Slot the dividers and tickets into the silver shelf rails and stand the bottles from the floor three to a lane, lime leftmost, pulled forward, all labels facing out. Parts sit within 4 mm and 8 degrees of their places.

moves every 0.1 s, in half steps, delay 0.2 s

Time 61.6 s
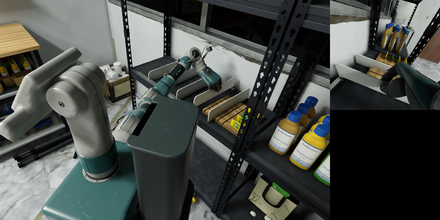C540 R573655478537592516559491420000t515540624i523554625m506554625r490542556l478542551e487644432

R499510497t501516494r500501500
R499510497
R498508496
R494504494
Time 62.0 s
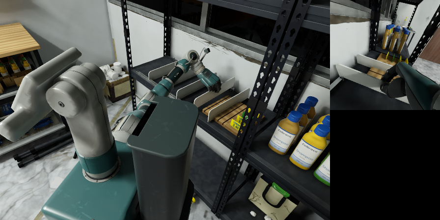C540 R573657479539590517560489420000t515540624i523554625m506554625r490543556l478542551e486647431

R496504495498500499500
R499504497
R498504499499500502500
R497504498
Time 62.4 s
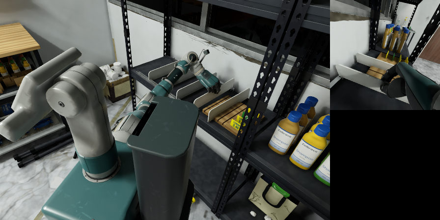C540 R572658478540590517560488421000t515540624i523554625m506554625r490543556l478542551e485648431

R499504497
R500504496499500502500
hold
R497502498
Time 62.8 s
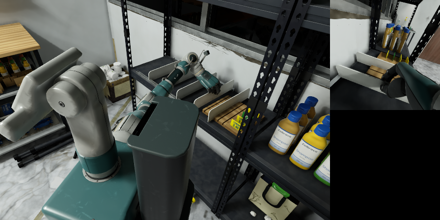C540 R573659478539591516560489421000t515540624i523554625m506554625r490543556l478542551e486647431

R498506499499500502500
R498510499
R499508497497500501500
hold
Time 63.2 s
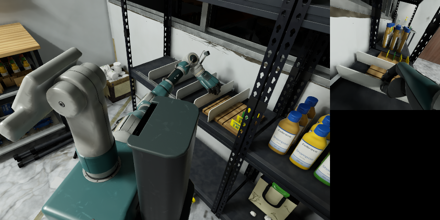C540 R573660479538591516560489421000t515540624i523554625m506554625r490543556l478542551e486647431

R497498498502500501500
hold
hold
hold
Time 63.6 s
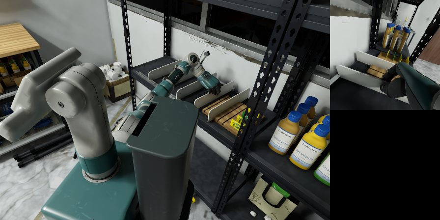C540 R573660479538591516560489421000t515540624i523554625m506554625r490543556l478542551e486647431

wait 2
R498490496
R498478496
R498474496
R498476499
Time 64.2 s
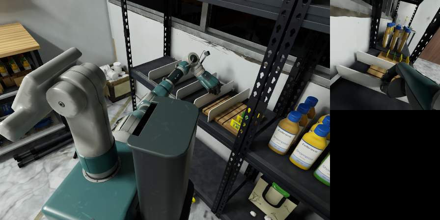C540 R573659479538591516560489421000t515540624i523554625m506554625r490543556l478542551e486646431

R498484499
R499490497
R499494497
hold
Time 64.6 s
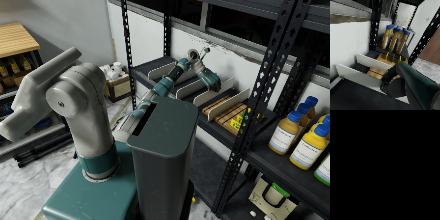C540 R572655479538591516560489421000t514540624i523554625m506554625r490543556l478542551e486645432

hold
hold
R501500498501500498500
R503502499503502495500
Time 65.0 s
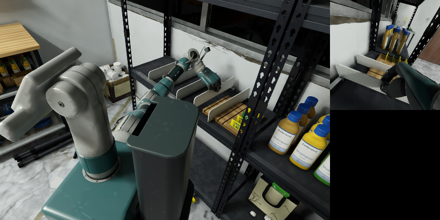C540 R572655479538591516560489421000t514540624i523554625m506554625r490543556l478542551e486645432

R502504497504502493500
R499506497
R499508497
R501510498
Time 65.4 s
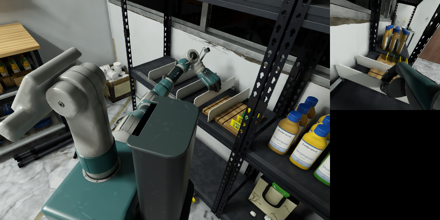C540 R573656479541590517559488420000t514540624i523554625m506554625r490543556l478542551e486646431

R499508497
R496506495
R494504494
R498504496
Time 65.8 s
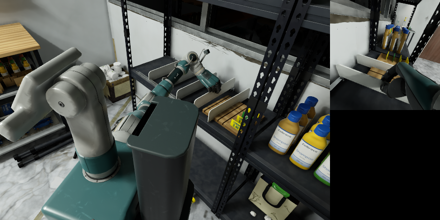C540 R573658479541589517559488420000t514540624i523554625m506554625r490543556l478542551e485648431

R499504497499500502500
R500504500
hold
R502500497t500516494
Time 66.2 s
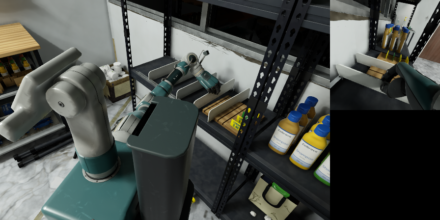C540 R572659478541590517559488420000t514540624i523554625m506554625r490543556l478542551e485648431

R500500496499500502500
R499502497
R500504500
R502506501497500501500
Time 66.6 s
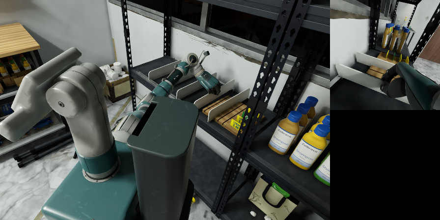C540 R573660478540590516559488420000t514540624i523554625m506554625r490543556l478542551e485648431

R503508499
R501506498499500502500
hold
hold
